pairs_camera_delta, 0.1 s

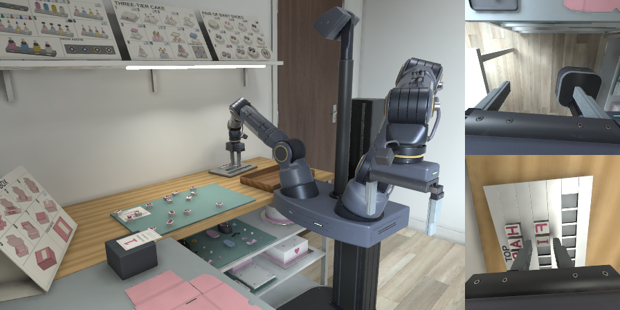R 20 45 1915, 4 97 23, 76 12 -64, 36. L 334 126 646, 4 97 24, -58 -17 80, 110. Base. Camera 1339, -4 -97 -23

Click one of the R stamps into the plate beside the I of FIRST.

R: position x=-15 y=-22 z=-27 rotation rx=-0.1 ry=-1.9 rz=-0.5 | L: position x=+0 y=+0 z=+0 rotation rx=+0.1 ry=+0.0 rz=+0.0 | base forward=+0 left=+0 turn_left=+0.0
